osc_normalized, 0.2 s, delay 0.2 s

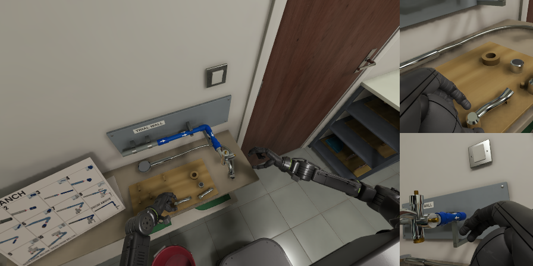R 481 -53 136, 27 89 -38, 81 1 58, 42, tips 13 12 104, 20 66 105, 5 67 105, -8 34 56, -18 33 50. L 471 307 31, -13 -49 -86, -96 27 0, 16, tips 13 -20 105, 13 -60 105, 5 -36 62, -8 -34 55, -17 -33 50. Base. Camera 229 274 826, 55 -21 -81, -38 -93 -2

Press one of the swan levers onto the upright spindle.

[0.000, 0.000, 0.000, 0.000, 0.000, 0.000, -0.05, 0.000, 0.000, 0.000, 0.000, 0.000, 0.000, 0.000, 0.000, 0.000, 0.000, 0.000, 0.000, 0.000, 0.000, 0.000, 0.000, 0.000, -0.005, 0.000, 0.000, 0.000, 0.89, 0.000, -0.018, 0.000, 0.001, 0.019, 0.000, 0.000, 0.000, 0.000, 0.000, 0.000, 0.000, 0.000, 0.000, 0.000, 0.000, 0.000, 0.000]
